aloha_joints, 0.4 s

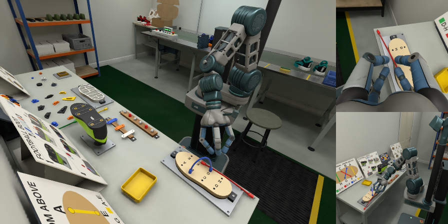R joints -83 111 12 138 -38 14 54, 450 207 112, 42 46 -79, 45 -85 -26, 26, tips 0 -22 157, 23 0 157, 0 23 157, -23 0 158. Torso joints 577. Base. Camera 982 288 609, -70 -43 -57, -56 82 7
[-1.452, 1.932, 0.218, 2.411, -0.670, 0.240, 0.945, 0.16, 0.000, -0.022, 0.157, 0.023, 0.000, 0.157, 0.000, 0.023, 0.157, -0.023, 0.000, 0.158, 0.577, 0.000, 0.000, 0.000]

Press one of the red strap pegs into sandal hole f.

[-1.558, 1.575, 0.149, 2.246, -0.287, 0.417, 1.183, 0.16, 0.000, -0.022, 0.157, 0.023, 0.000, 0.157, 0.000, 0.022, 0.157, -0.023, 0.000, 0.158, 0.577, 0.000, 0.000, 0.000]
